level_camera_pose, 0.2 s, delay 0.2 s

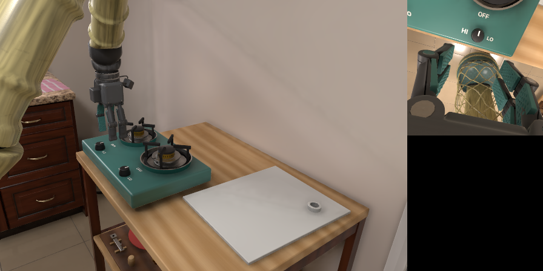R -254 381 884, 0 100 -1, 59 -1 -81, 70. Camera 602, 1 40 91, 100 -3 0
R436595471500600499559499419070

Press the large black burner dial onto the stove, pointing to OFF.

done
